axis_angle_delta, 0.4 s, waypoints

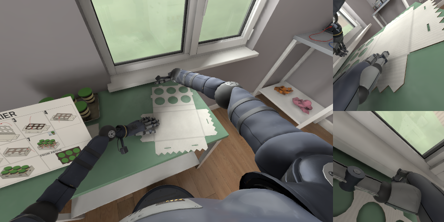R 779 -219 770, 14 -8 -99, 98 -13 15, 66, tips 122 1 31, 23 81 105, 4 84 111, -14 78 106, -34 109 99. L 476 23 703, 10 -23 -97, -35 90 -25, 30, tips 56 -104 74, 27 -143 97, 4 -154 102, -18 -145 97, -39 -123 85. Head -14 53. Camera 121 -17 1364, 59 -15 -79, -24 -97 0

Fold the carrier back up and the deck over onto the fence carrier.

right position: 0.0 1.8 -2.7; rotation: -0.15 0.78 -0.60 0.8; thumb: 0.0 0.0 0.0; middle: 0.0 0.0 0.0; ring: 0.0 0.0 0.0; little: 0.0 0.1 -0.1
left position: -0.4 0.2 -1.2; rotation: 0.85 0.49 -0.21 3.8; gripper: 1.4; thumb: -0.1 0.0 0.1; index: 0.1 0.1 0.2; middle: 0.4 2.1 1.8; ring: 0.0 0.0 0.1
